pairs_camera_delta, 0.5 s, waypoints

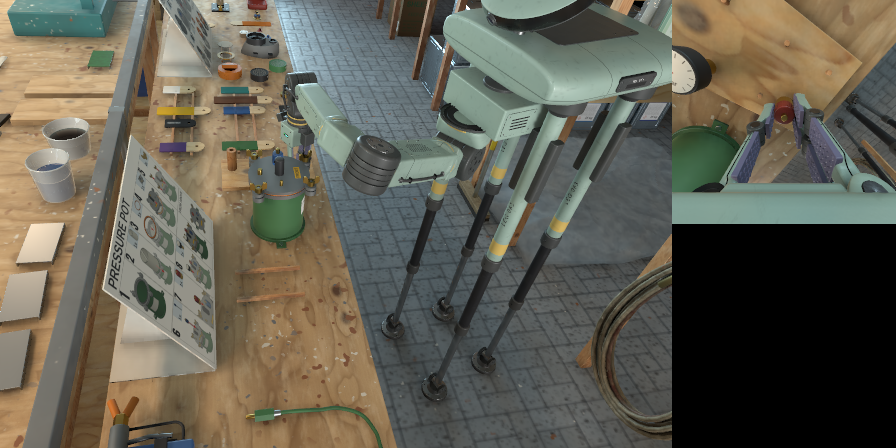R -109 -157 1389, -10 73 67, 75 -39 53, 23. Base. Camera 879, 10 -73 -67

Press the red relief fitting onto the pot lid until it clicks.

position x=+6 y=-125 z=-129 rotation rx=+1.5 ry=-14.3 rz=-13.0 grip=-23
